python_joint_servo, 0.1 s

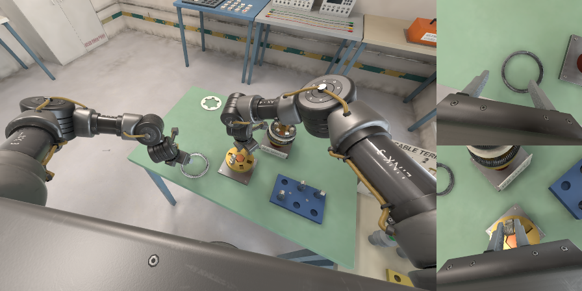R joints 84 -12 -123 65 -70 -9 36, 570 -35 121, 26 -25 -93, -70 -71 -1, 21. L joints 66 41 -101 112 -57 -48 -42, 485 249 95, 42 -1 -91, -18 -98 -7, 84. Torso joints 925. Base. Camera 121 14 760, 56 11 -82, 19 -98 0
right.servo_j([1.474, -0.216, -2.155, 1.135, -1.227, -0.162, 0.634])
right.gripper.move(0.021)
left.servo_j([1.158, 0.721, -1.762, 1.961, -0.998, -0.844, -0.731])
left.gripper.move(0.084)
torso.move(0.925)
base.move(0.000, 0.000, 0.000)

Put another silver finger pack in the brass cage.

right.servo_j([1.484, -0.213, -2.148, 1.148, -1.235, -0.160, 0.639])
